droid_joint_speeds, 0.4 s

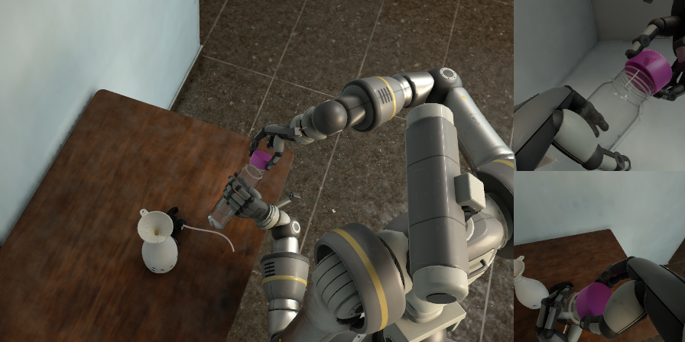R joints 97 15 -80 112 -120 68 -76, 501 176 1048, -28 56 -78, 96 18 -22, 40, tips 13 14 104, 20 66 105, 5 67 106, -9 36 47, -18 36 43. L joints 8 18 -24 108 61 79 -32, 509 245 987, 90 33 27, 41 -50 -76, 32, tips 19 2 104, 16 -45 104, 4 -41 94, -9 -36 93, -19 -38 88. Torso joints 216. Camera -105 576 2242, 42 -27 -86, -44 -90 7

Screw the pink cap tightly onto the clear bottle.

[-0.01, -0.02, -0.04, 0.09, -0.20, 0.06, 0.17, 0.68, 0.000, 0.000, 0.000, 0.000, 0.000, 0.000, 0.000, 0.000, 0.000, 0.000, 0.000, 0.000, 0.000, 0.000, 0.000, 0.00, 0.00, 0.00, 0.00, 0.00, 0.00, 0.00, 0.79, 0.000, 0.000, 0.000, 0.000, 0.000, 0.000, 0.000, 0.000, 0.000, 0.000, 0.000, 0.000, 0.000, 0.000, 0.000, 0.000]
